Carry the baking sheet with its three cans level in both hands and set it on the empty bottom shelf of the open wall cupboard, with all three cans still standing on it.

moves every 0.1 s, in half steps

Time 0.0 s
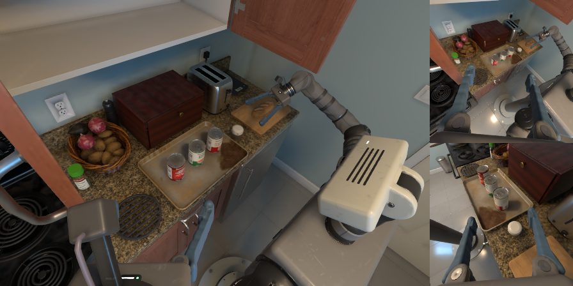C548 R565659447425559471459493591124e677650420 L493576288500557582600494504124e481611195

R500500500500500500492 L500500500500500500492
R496502501501498499500 L504512502503504503500
R487506504503494494477 L510530504507508507477
R473512506507490490500 L515560510512516513500
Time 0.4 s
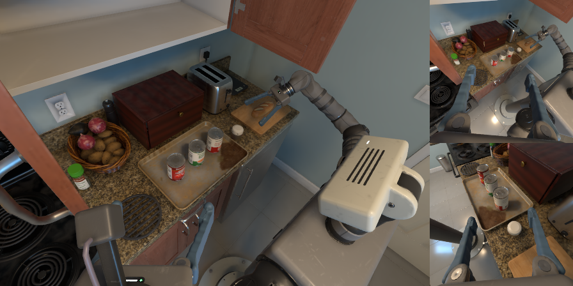C548 R564659448426560470457492590122e676650420 L494578288501556583600496502111e480613195

R459518509513486485462 L518590516517524517466
R447524511516484482500 L518616525518530522500
R440528513516482479487 L510634534518534525487
R437528515516482479500 L503640544514534523500
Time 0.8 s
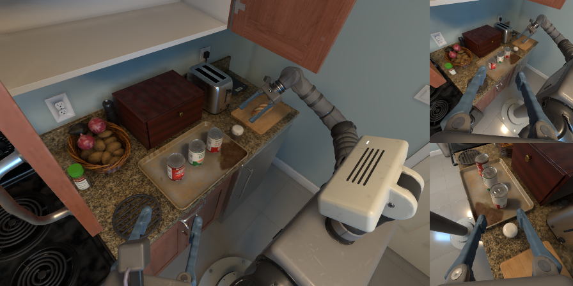C548 R557663449434569469449490585074e665651426 L496595292508548587599508487074e467636206

R435530515516484482489 L492642552509530521490
R435530515516486485500 L480638560507528519500
R436530514515488486492 L471636566502524517492
R439530514513490488500 L461630573498520516500
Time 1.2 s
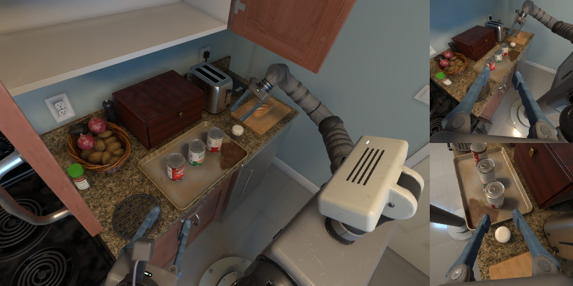C548 R547667452443576469441488580055e651650430 L493616301516545588595518473056e463663222

R439528514513492490494 L457626577495518513494
R440528513512494492500 L451620582493514513500
R440526513510496493495 L447614589491512511494
R442524511509496495500 L444610595488510511500
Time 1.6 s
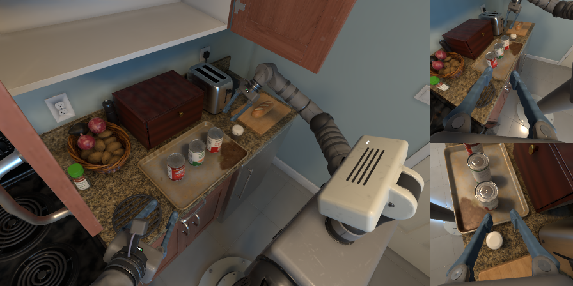C548 R538672454448580472438487577044e640649432 L486635314521549585591523464044e470678225

R445524511509498495496 L441604600486508511496
R446522510509498497500 L441598606486506511500e488492511
R446522510509498497496 L439594610484506509497e475482526
R446518507 L442588616484504509500e465476544
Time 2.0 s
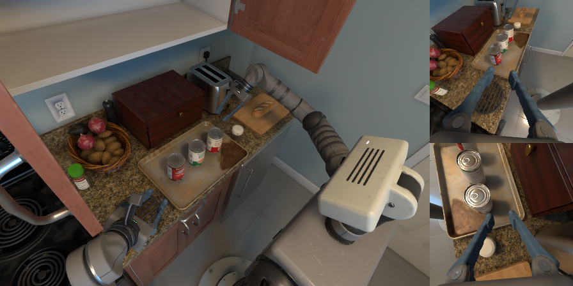C548 R529675455450583474437485576036e632649433 L477650330522556579588524458037e470679226

R447518509507500499500 L443582620483504511497e457472563
R449516507507500499500 L446576626483502511500e453472581
R450516506507500499495 L449572629480502511500e454474599
R450514506 L453566633480502511500e457476615
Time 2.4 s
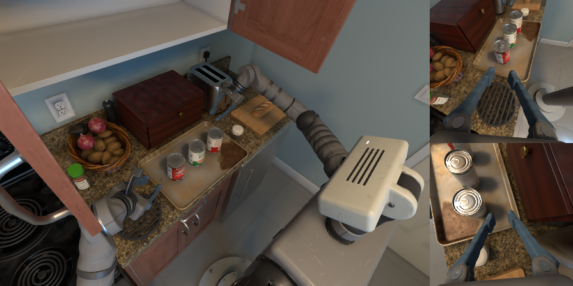C548 R521678456451584477436483575031e624649433 L469661349522565573585524453034e463675237

R452512504506500500500 L455562636480502511497
R452512504506502500500 L458558639481502512500
R455512504506502500500 L460556640481502512500
R453512503506500500500 L461554642481502512500
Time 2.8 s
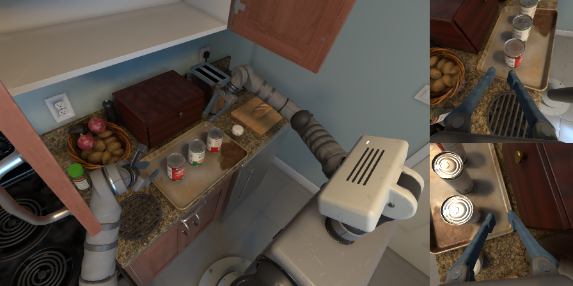C548 R514679457451584479436481575031e617649432 L464671370520573565582524448031e458672257

R455514504506500500497 L464552642480502511500e495468643
R453516506 L464550642481500512500e503466646
R455520507504502502500 L467550642481500512497e513464645
R454526510504502502500 L465554638483500511500e520462638
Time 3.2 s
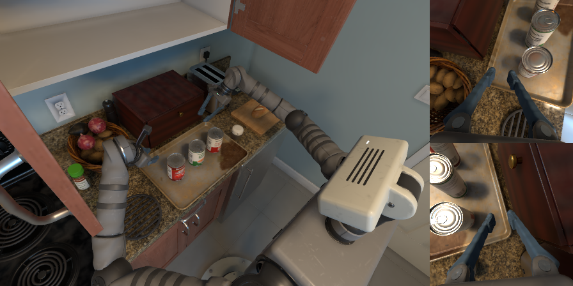C548 R507682458451585481436480574028e611648431 L459679391517580557580522444029e458667279

R456534512 L466556629484500509500e528464631
R459540514 L466556607488498508500
R464542515 L470552581491498508500
R476534512 L475540552
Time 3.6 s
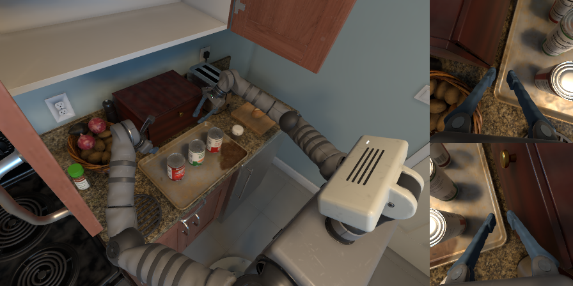C548 R501688460450585482437479575028e604649429 L455687408515585551579521442028e462663297

R486522508 L481526526
hold
R499504501 L494504503500498500500
hold
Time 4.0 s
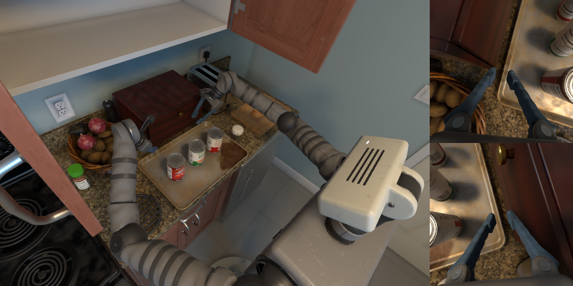C548 R500690460450585482437479574028e602650428 L454690410513585551579522443028e464662300

hold
R500502500 L497502500
R499520501 L497518503
R497540503 L497540503
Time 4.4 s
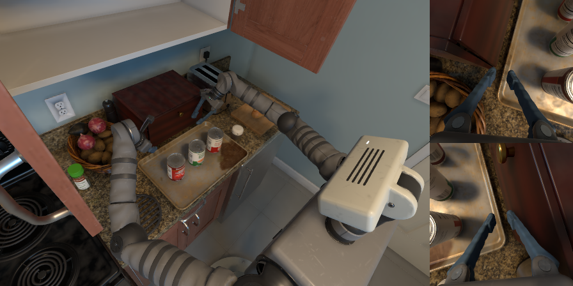C548 R500691461450585482437478575028e602650428 L453691410513585551579522443028e464662300

R496560504 L497560503
R496572504 L497572503
R497570503 L497570503
R500562500 L500562500
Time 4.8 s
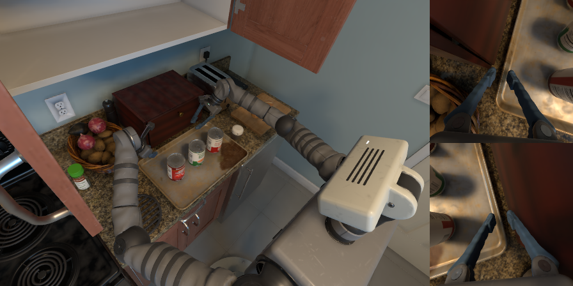C548 R499701461450585482437479575028e601654427 L453701411514585551579522443028e465667300

R506542494e509532495 L504542496
R513524488 L513524488
R523508478 L522508479e501524477
R533506471501500499500 L532506470
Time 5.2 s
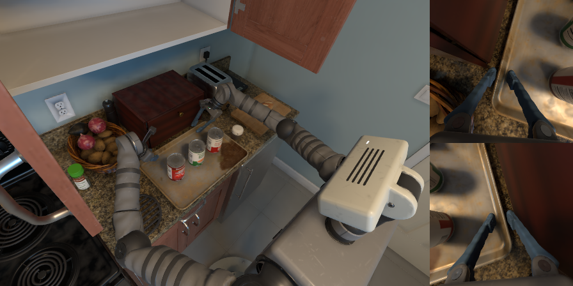C548 R501704459450585483437478574027e603659427 L455704409513585551579522443027e466670298

R545506460 L544506459
R555506450 L555506450
R564506442 L564506442
R570506437 L570506437
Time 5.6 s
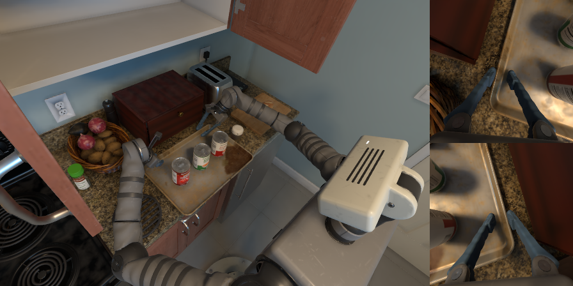C548 R509704453450585483437477574028e614662428 L462704402513585551579522443028e465674291

R570506437 L571506435
R570506437 L570506437e499530443
R562506444 L562506444e501526452
R555506450 L555506450e502522459
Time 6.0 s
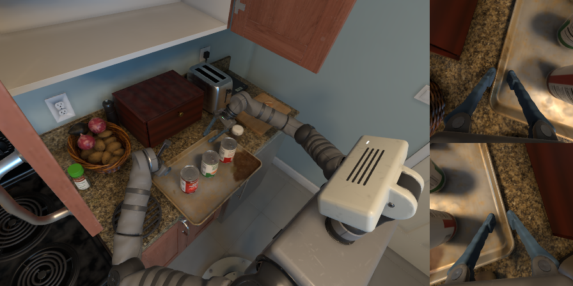C548 R518704444450585484437477575028e627665428 L472704393513585552579522444028e464678282

R545506460 L544506459e502516468
R535506467 L533506468
R523506478 L523506478
hold
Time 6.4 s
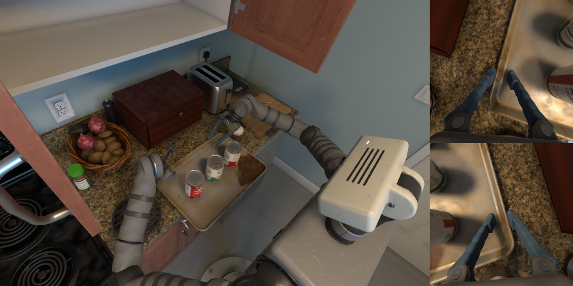C548 R523704439450585483437477574028e634666428 L476704389513585551579522443028e464680278

hold
hold
hold
R506484497494504500500 L503484494501500499500
R509462497489508503500e504496502 L502462493504500496500
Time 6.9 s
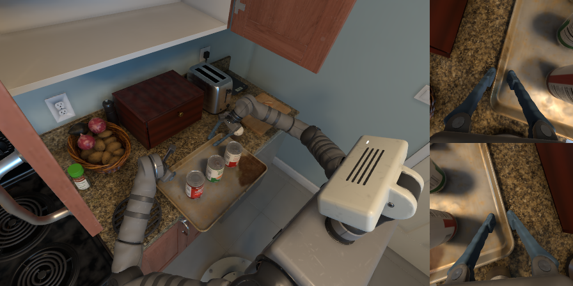C548 R523704439450585482438479575028e635666428 L477704388513585551579522443028e464680277

R514440498480514505500 L502442487510500493500
R521426496472520508500 L502430482517500489500
R527430494463524510500 L503436475520498486500
R531438492459528512500 L505442470522498485500
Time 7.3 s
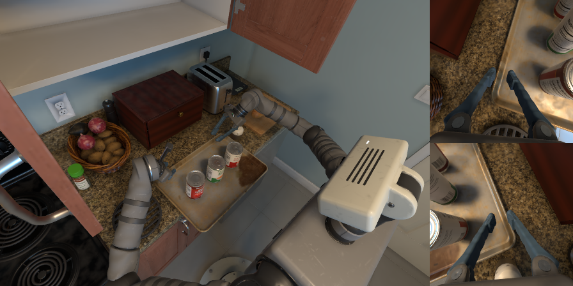C548 R526694438444580476446488584028e638666428 L477694385518579558581522445028e463680274

R534446492457528513500 L508450465523498484500
R537450492456528512500 L509454463523498484500
R540454490454528513500 L510460461523498481500e523538443
R541458488454528513500 L511464459523498481500
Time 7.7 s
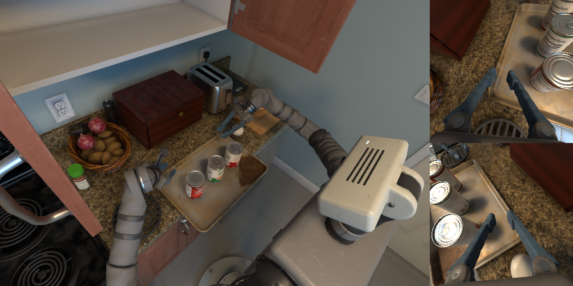C548 R532686437435569468460505592028e645668426 L478687380523570568584521449028e465683265

R546462487454528513500 L512468455522500479500
R548464490453526512500 L514468451522500479503
R553466489453524512500e565528466 L516470447522500479500
R558468489453524512503e566528462 L517472442522502477504
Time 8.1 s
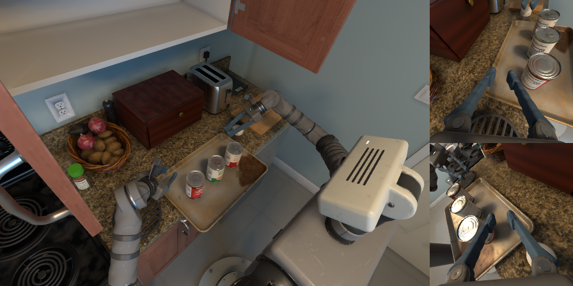C548 R540680435426556462473526593028e655672422 L481682372530559575586518452028e469690255

R567472486453522512500 L520474434522502474500
R577474485452520510506 L525476421522504471507
R592478481452516510500 L529478403522506465500e572548410
R607484479450512509510 L535482389521510461504e585550403
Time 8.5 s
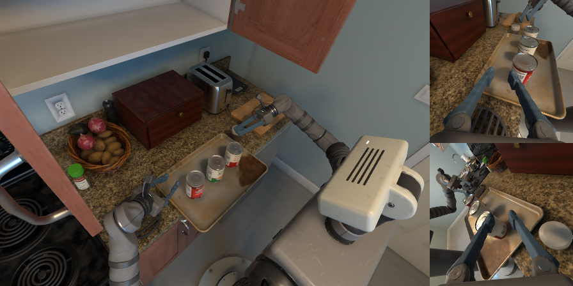C548 R552677433419542459480547586038e667675415 L484679360540544581587510452038e477696243

R621494476453506509500 L541488375518512455500e596548401
R628504478456500509505e589508432 L543498368517512451505e604542401
R628516478462496509500e578510431 L546508368514512448500e613538404
R624526479467494509506 L544518372511512448505e618534413
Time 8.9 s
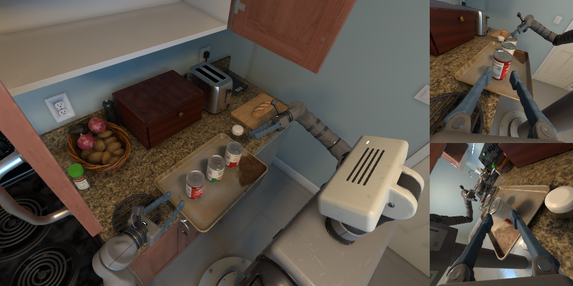C548 R571677429417528452479564574047e682677404 L491678340553525581585493447048e493703228

R612536479470494509500 L541528386511508448500
R599542483471496511505 L537536399510504446506
R584548484471502511500 L533544419510498446500
R568550488470506512505 L527550436510492446504
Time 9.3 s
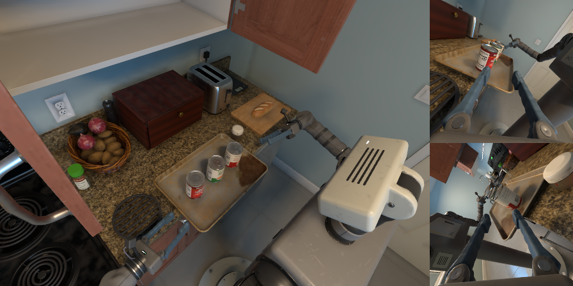C548 R586683427416515449475574563058e690679395 L496684325558505582579473446058e512708217

R551552490470512512500 L522552454510488449500
R537552492467516512504 L518554469510484449504
R526550495467520512500 L513554482508482451500
R517548495467522512504 L512554492507480449504
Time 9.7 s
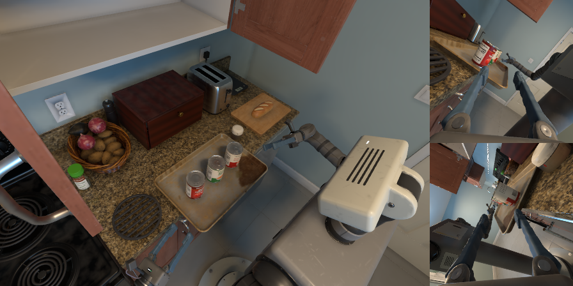C548 R591691426411501455475582552067e692686384 L499692320549486586574455450066e531711214

R509546495466522513500 L508552500507482449500
R502544496463520513503 L507550504507484449503
R496540496461518515500 L507546510506486448500
R492536494461514515500 L505542514504488449503e575514539
